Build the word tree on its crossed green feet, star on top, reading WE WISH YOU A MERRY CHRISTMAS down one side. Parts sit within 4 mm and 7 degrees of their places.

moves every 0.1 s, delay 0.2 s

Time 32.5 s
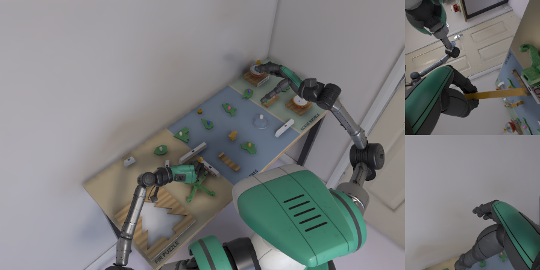C552 R545690460415552510490465593096t515488623i521606624m504606625r487607622l472604602e642741422 L492765428545531584412501547000t514459623i521450625m506450622r490457555l478458550e433771323

hold
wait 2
L501501500
Lt503484494i499511496
hold
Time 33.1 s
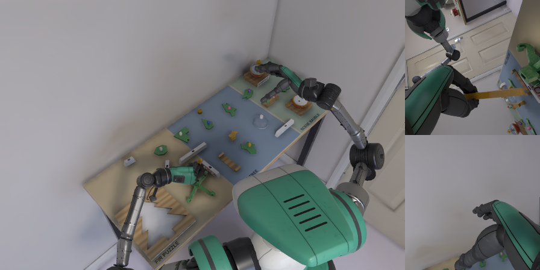C552 R545690460415552510490465593096t515488623i521606624m504606625r487607622l472604602e642741422 L492766428546530584412501548000t514459623i521450625m506450622r490457555l478458550e433771323

hold
L500494499
L500489499499500500500
L499490500494498497500
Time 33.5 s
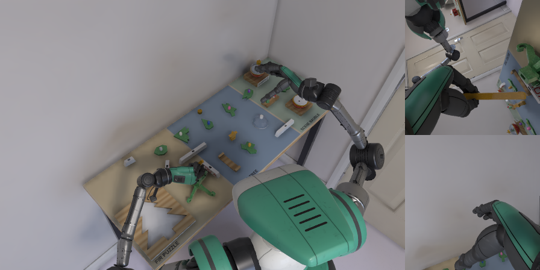C552 R545690460415552510490465593096t515488623i521606624m504606625r487607622l472604602e642741422 L492766428546530584412501548000t514459623i523449626m506450622r490457555l478458550e433771323

L498495501489497493500
L498498502486497490500
L498499502486497490500
L498500501489497492500
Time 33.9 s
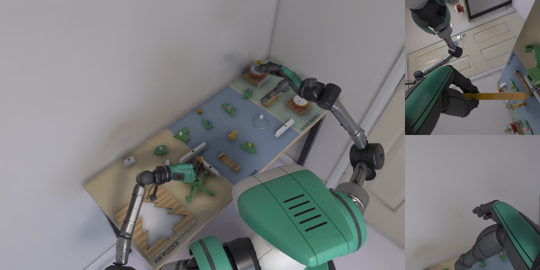C552 R545690460415552510490465593096t515488623i521606624m504606625r487607622l472604602e642741422 L492763428546536581411511545000t514459623i523449626m506450622r490457555l478458550e433770325

L499500500492498494500
L499500500496499497500
hold
hold
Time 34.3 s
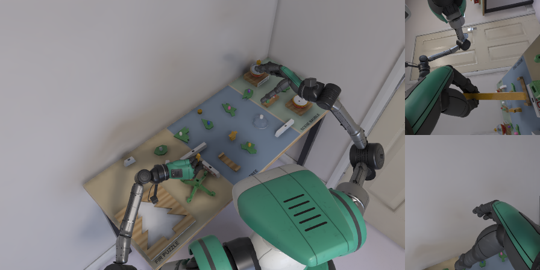C552 R545690460415552510490465593096t515488623i521606624m504606625r487607622l472604602e642741422 L491763428547543577412527539000t514459623i523449626m506450622r490457555l478458550e433771325

L501500499500500500500i497513495
L501500499500499499500
L501501500501497498500
L501502500501495496500e500500489
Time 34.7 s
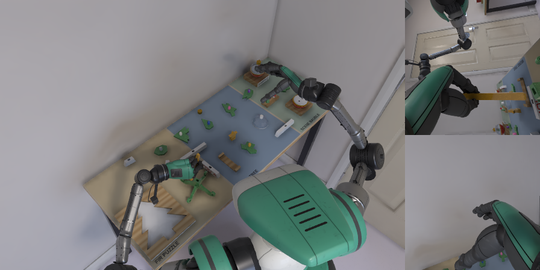C552 R545690460415552510490465593096t515488623i521606624m504606625r487607622l472604602e642741422 L491763428547543577412528538000t514459623i523448626m506450622r490457555l478458550e433771325

L501503500502493494500
L502503500503492493500
L502504500503492493500
L502503500503493494500
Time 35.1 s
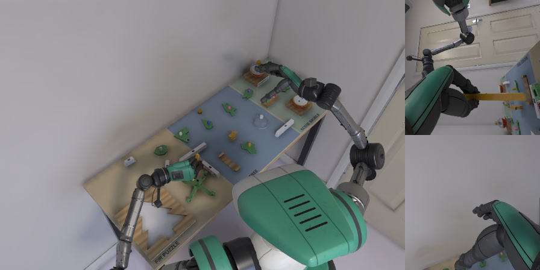C552 R545690460415552510490465593096t515488623i521606624m504606625r487607622l472604602e643741422 L492764429543537582411534531000t514460623i523448626m506451622r490457555l478458550e434772320

L501503500502494495500
L501501500501496497500
hold
hold
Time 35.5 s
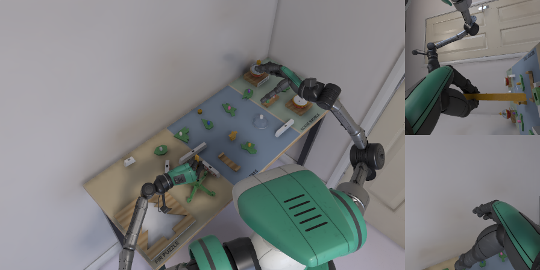C552 R545690460415552510490465593096t515488623i521606624m504606625r487607622l472604602e643741422 L492765429538532587411540524000t514460623i523448626m506451622r490457555l478458550e435774315

hold
L501501500501496499500
L501503501502491499500
L501504501503488499500e499497486
L502503501503487499500
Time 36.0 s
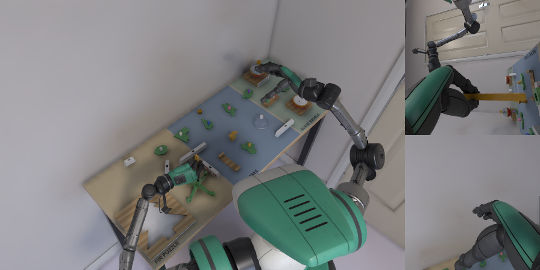C552 R545690460415552510490465593096t515488623i521606624m504606625r487607622l472604602e642741422 L492766429534531589411540521000t514460623i523449626m506451622r490457555l478458550e435774313

L502504501502488499500
L501503501502489499500
L501502501502492499500t505483494i497514494
L501501500502495499500
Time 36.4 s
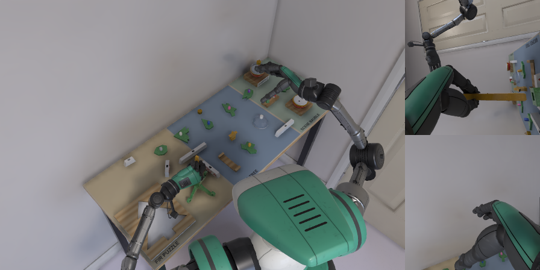C552 R545690460415552510490465593096t515488623i521606624m504606625r487607622l472604602e642741422 L492767430518527594409541506000t514460623i523449626m506451622r490457555l478458550e435773308

hold
L500500500500499500500
hold
hold
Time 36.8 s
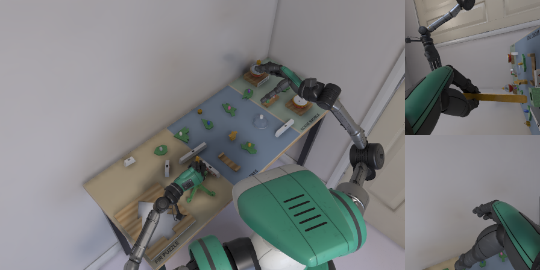C552 R545690460415552510490465593096t515488623i521606624m504606625r487607622l472604602e642741422 L492768430512525596409542501000t514459624i524450626m506451622r490457555l478458550e435774307

L500501500500500498500
L500502500500499497500
L500502500500499497500
L500501500500499497500
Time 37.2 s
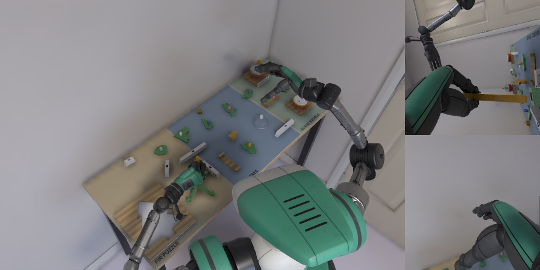C552 R545690460415552510490465593096t515488623i521606624m504606625r487607622l472604602e642741422 L492768431512525596410543500000t514459624i524450626m506451622r490457555l478458550e436775307

L500502500
L500502500
L500503500
L500504500
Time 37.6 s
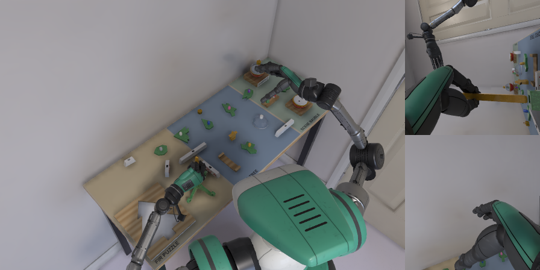C552 R545690460415552510490465593096t515488623i521606624m504606625r487607622l472604602e642741422 L492769431512525596411546499000t514459624i524450626m506451622r490457555l478458550e437777307

L500504500
L500504500
Lt506483494i495514494
hold
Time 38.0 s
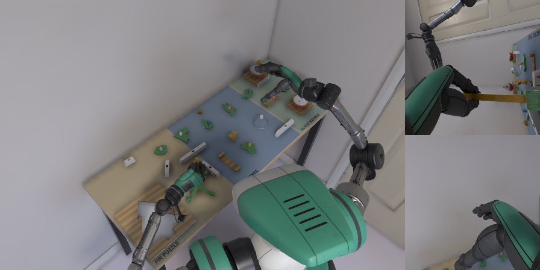C552 R545690460415552510490465593096t515488623i521606624m504606625r487607622l472604602e642741422 L492770431512525596411546499000t514459624i524450626m506451622r490457555l478458550e438778306

hold
hold
L503499499500500503500t504482493i502514494m499503499
L505499499501500506500
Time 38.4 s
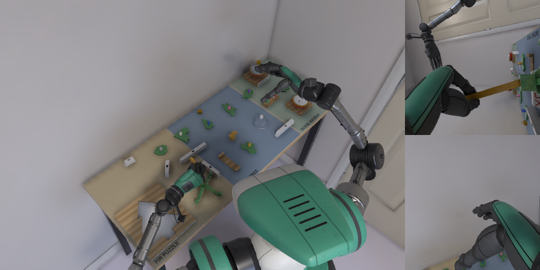C552 R545690460415552510490465593096t515488623i521606624m504606625r487607622l472604602e642741422 L492771431512525596411546499000t515461624i518448626m506451622r490457555l478458550e438778306

L507499499502500508500
L509498498502500510500
L510498498502500512500
L510499498502500512500
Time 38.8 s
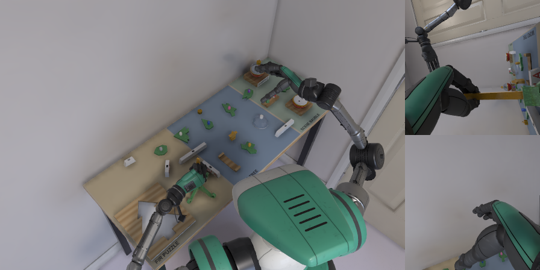C552 R545690460415552510490465593096t515488623i521606624m504606625r487607622l472604602e642741422 L494771431510524597407538500000t515460624i525451625m505452622r490457555l478458550e435773308

L510500498502501511500
L509501498502501510500m500503498
L507501498501500508500
L504501499501500505500e494481506
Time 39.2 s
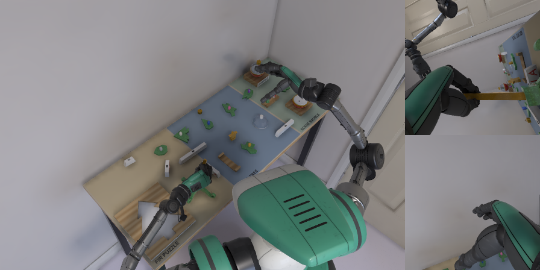C552 R545690460415552510490465593096t515488623i521606624m504606625r487607622l472604602e642741422 L498771430506523597402522501000t515460624i525451625m505452622r490457555l478458550e430763311

L502500499e497490503
Le499498500
hold
hold
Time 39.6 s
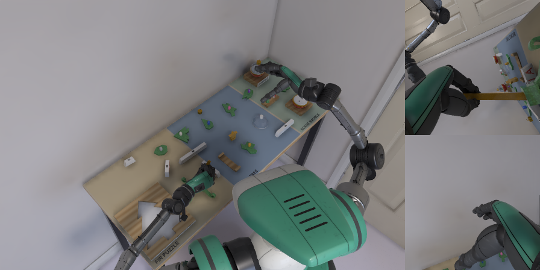C552 R545690460415552510490465593096t515488623i521606624m504606625r487607622l472604602e642741422 L499771429504522598401515501000t515460624i525451625m506452622r490457555l478458550e428757313

L499499500499500499500
L497499500499501497500
L495499501499501494500
L493499501499501492500
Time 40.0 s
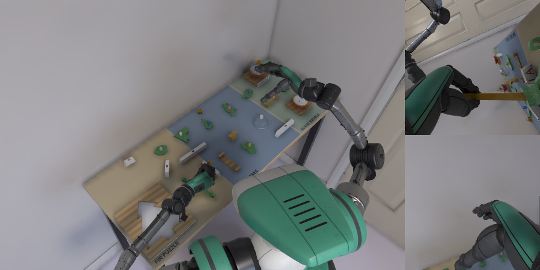C552 R545690460415552510490465593096t515488623i521606624m504606625r487607622l472604602e642741422 L499771429505522597401516501000t515460624i525451625m506452622r490457555l478458550e429759312

L492498501499501490500m500504498
L492499500499501490500
L492500501499501490500
L492500501499501491500
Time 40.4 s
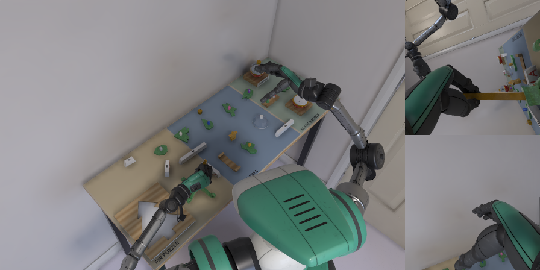C552 R545690460415552510490465593096t515488623i521606624m504606625r487607622l472604602e642741422 L496770430510523597404529503000t515460624i525451625m506452621r490457555l478458550e433770309

L493500501499501493500
L495500500499501494500
L497501500e503504499
L499501500
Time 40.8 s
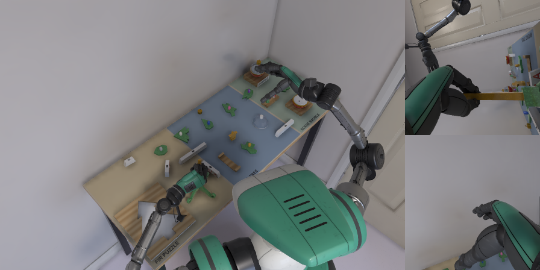C552 R545690460415552510490465593096t515488623i521606624m504606625r487607622l472604602e642741422 L493770430514523596408540504000t515460624i525451625m506453622r490457555l478458550e437776307

hold
Lt504483493m499504497
hold
L500500500
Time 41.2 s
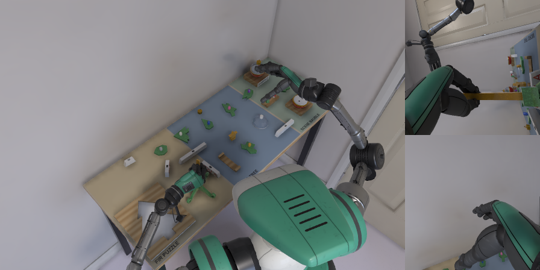C552 R545690460415552510490465593096t515488623i521606624m504606625r487607622l472604602e642741422 L493771430515523596409542504000t516460624i525451625m506453621r490457555l478458550e437776307

hold
L500501499501500500500
L500503499
L500504499501499500500
L500504500
